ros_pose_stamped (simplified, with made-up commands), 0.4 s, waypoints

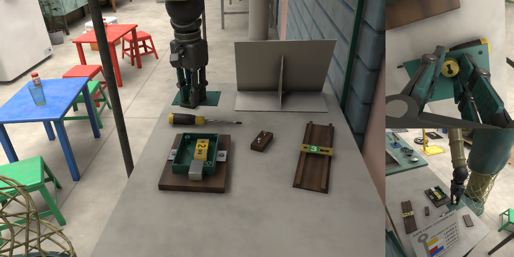R 688 101 894, 1 2 -100, -68 73 1, 23. Camera 638 -699 1276, 4 85 -52, 99 -10 -8
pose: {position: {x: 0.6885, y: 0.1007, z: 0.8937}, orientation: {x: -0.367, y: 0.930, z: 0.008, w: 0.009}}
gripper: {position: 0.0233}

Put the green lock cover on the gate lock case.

pose: {position: {x: 0.6738, y: 0.0220, z: 0.8961}, orientation: {x: -0.005, y: 1.000, z: -0.001, w: 0.016}}
gripper: {position: 0.0150}
